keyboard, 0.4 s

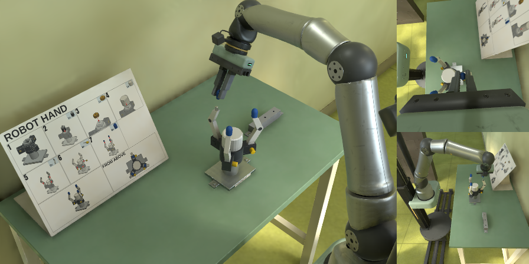R 60 811 1102, -34 87 -36, -72 0 69, 12. Base. Camera 1073, 0 65 76, 100 0 0

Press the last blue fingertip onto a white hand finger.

> a1 f15 s3 e1 x12
